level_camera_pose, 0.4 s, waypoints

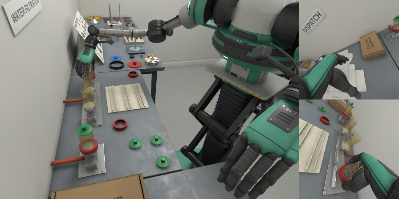R -304 496 872, -10 100 0, -19 -2 -98, 55, tips 14 12 124, 21 82 126, 4 82 125, -12 78 122, -28 80 109. L 190 298 207, 0 100 -1, 82 1 57, 96, tips 15 12 123, 21 -106 124, 4 -106 125, -13 -107 122, -28 -104 102. Camera 585, 2 60 80, 100 -3 0
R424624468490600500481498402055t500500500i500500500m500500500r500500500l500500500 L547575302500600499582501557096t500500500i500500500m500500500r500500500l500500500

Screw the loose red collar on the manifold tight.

R424624467493600506414497449039t502515498i499490499m500494499r500497500l500498500 L548575302499600499582501557096
